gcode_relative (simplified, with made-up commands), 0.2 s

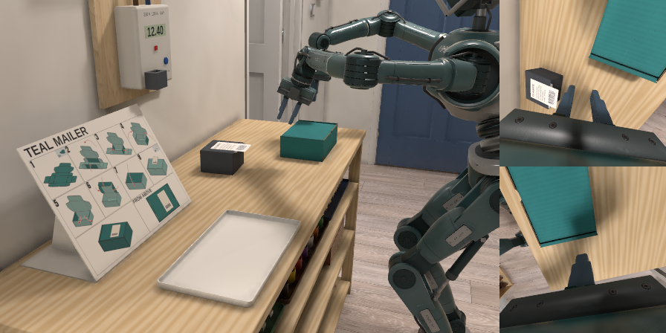R 554 -140 162, 6 -1 -100, 100 1 6, 0. L 574 163 155, 35 3 -94, -93 -6 -35, 30. Base. Camera 145 1687 556, 32 -88 -34, -94 -34 0

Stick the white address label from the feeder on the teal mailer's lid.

T1 G91 G1 X0.0 Y0.0 Z0.0 A0.0 B0.0 C0.0 S0.2
T2 G91 G1 X19.5 Y42.7 Z1.4 A0.0 B-4.4 C0.8 S29.9
